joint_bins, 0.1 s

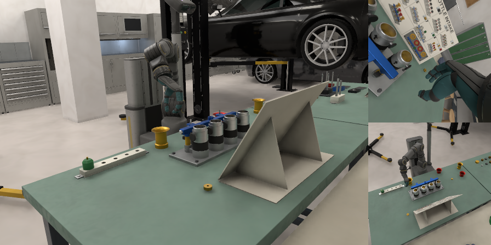R joints 64 0 12 94 27 55 -67, 379 -305 190, 1 -24 -97, 100 1 1, 33, tips 13 17 104, 18 62 106, 4 62 106. Torso joints 430. Base. Camera 1091 -955 419, -68 68 -28, 71 70 -4

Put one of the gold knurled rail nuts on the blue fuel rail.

128 128 128 128 128 128 128 102 128 128 128 128 128 128 128 128 128 128 128 110 128
